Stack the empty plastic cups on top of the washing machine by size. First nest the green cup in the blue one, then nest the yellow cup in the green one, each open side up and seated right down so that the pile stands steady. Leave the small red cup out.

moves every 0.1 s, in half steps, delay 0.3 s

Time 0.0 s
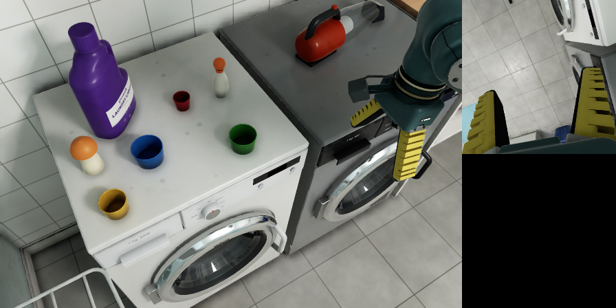C554 R562626344491599493464503593092e631595319

hold
B503500500
B512500500
B524500500
B535500500
B545500501
B553500501
B559500500
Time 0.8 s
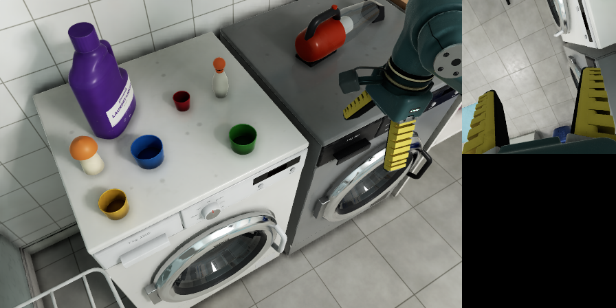C554 R558626350491599493464503593092e628595323

B562500500
B563500501
B562500501
B559500500
B554500500
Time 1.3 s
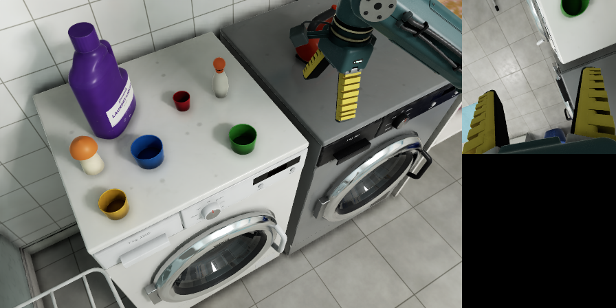C554 R542626377491599493464503593092e613595349

B546500500
B537500500
B526500500
B515500500
hold
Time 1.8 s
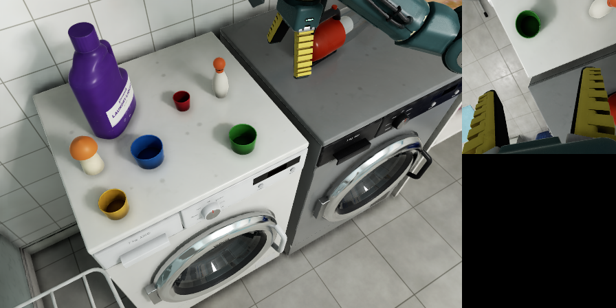C554 R527625403491599493464503593092e597595376

hold
hold
hold
hold
R491516492499502506500
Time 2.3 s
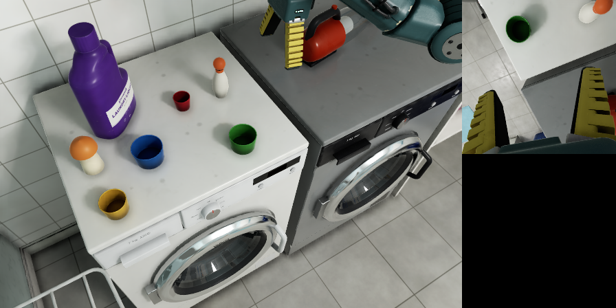C554 R525626408491599493464503593092e594595383

R483534484497504512500
R475552474496506520500
R466564468494508529500
R464570466491510533500
R464568468491510535500
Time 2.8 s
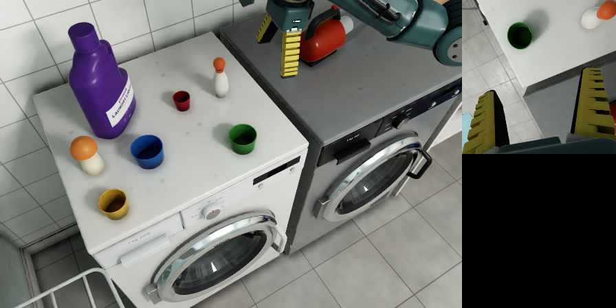C554 R522631405485598492466502594092e596596383

R464566468492510535500
R466566466493510533500
R473554474495508525500
R481536482496504518500
R490518492
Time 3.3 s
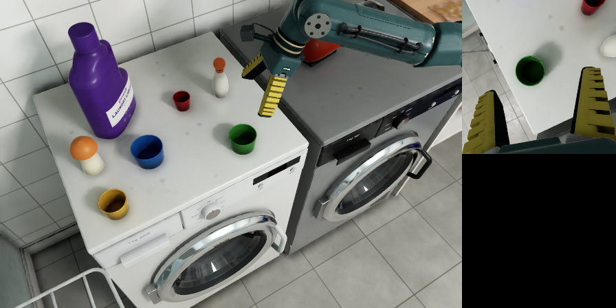C554 R512650396456589488474500597092e608601381

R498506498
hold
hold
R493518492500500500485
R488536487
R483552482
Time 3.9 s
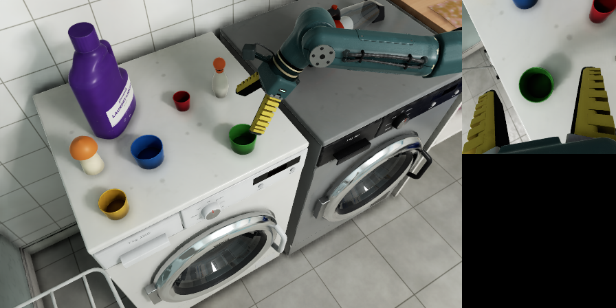C554 R509656393446583487476500597092e612603382

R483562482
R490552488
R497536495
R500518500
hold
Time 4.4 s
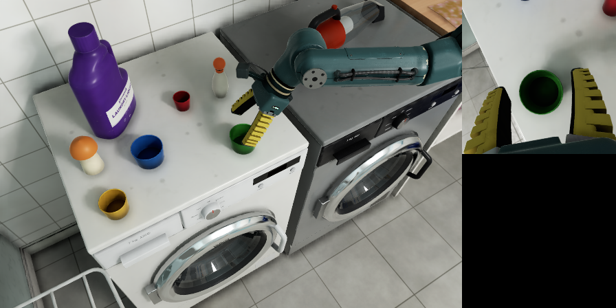C554 R505667389446583487476500597077e609606384

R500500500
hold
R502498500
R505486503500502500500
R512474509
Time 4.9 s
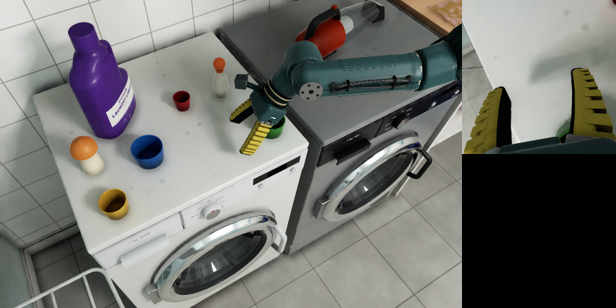C554 R505672389446583487476500597077e608607384

R528466520500502498500
R545466530500504498500
R556480536500504498500
R559498539500504498500
R546518532500504498500
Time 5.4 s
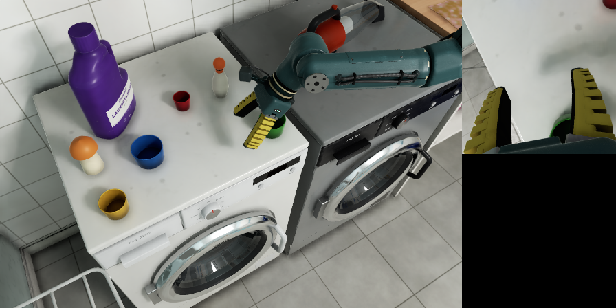C554 R508667391446584488478500598077e612605383

R532534521
R516536512500502498500
R505530503
R500514500
hold
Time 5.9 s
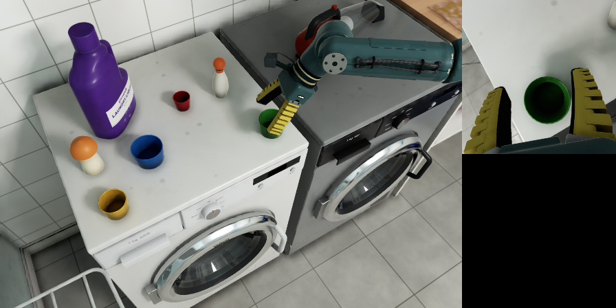C554 R521668400447584490481500598077e620602378

hold
R502500502502500500493
R503500505
R503500505500500498500
hold
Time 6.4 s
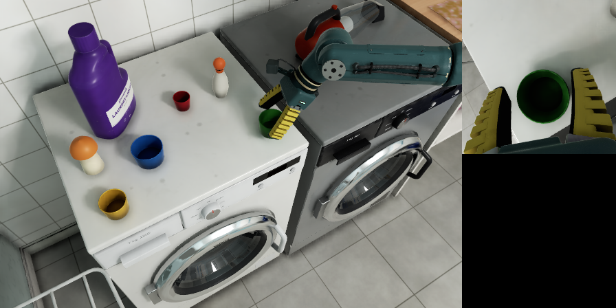C554 R522672400448585490482500598077e620603378

hold
hold
hold
hold
R500500500500500500486
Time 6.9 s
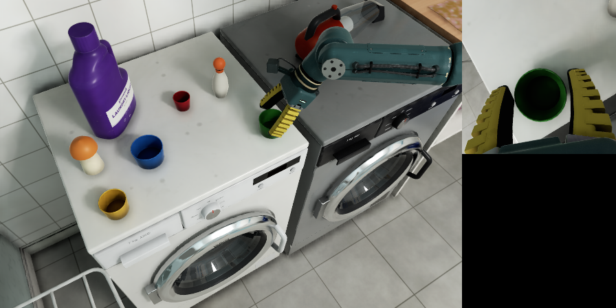C554 R523672401448585491482500598071e619603378

hold
hold
hold
R500490500500500500496
R500472500
R489452496
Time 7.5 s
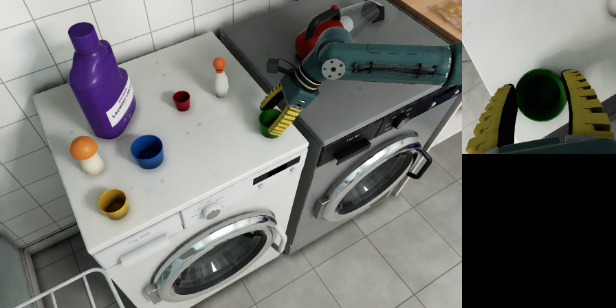C554 R523672401448585491482500598059e619603378

R468434489500498500500
R441434481500496500500
R415454476500496500500
R402476471500496500500
R398490470500496502500
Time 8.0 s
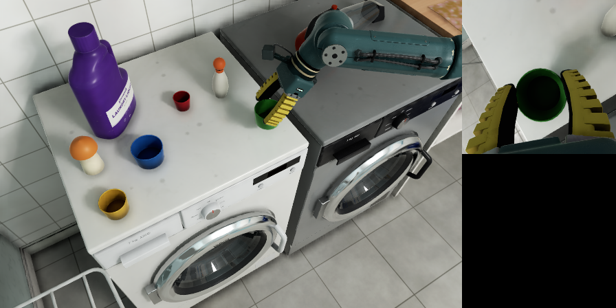C554 R518660399448585491481499598058e619601379

R396498470498494502500
R396500470
R396500470500494500500
R398502470
R400502472500496502500
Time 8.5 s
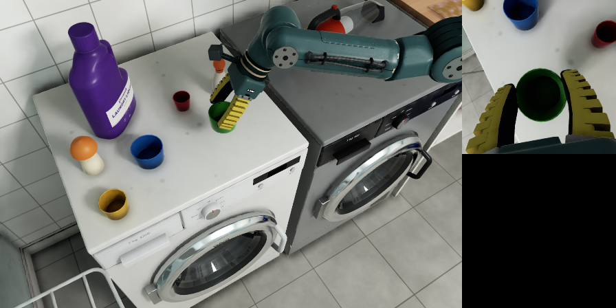C554 R487656390449585487476500597058e591606383

R405502474500496502500
R421502477500496502500
R444502484
R471502492
R490502498
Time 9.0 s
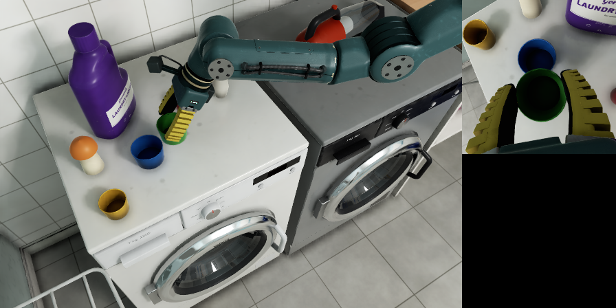C554 R463656383449585485472500596058e569605382

hold
hold
R500500500
R490502498
R473504492
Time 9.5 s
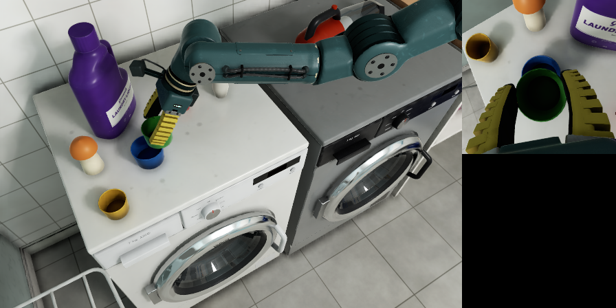C554 R457656381449585485472500596058e561603381

R464512488
R465524491
R477534493
R490536498500500500500
R500536500
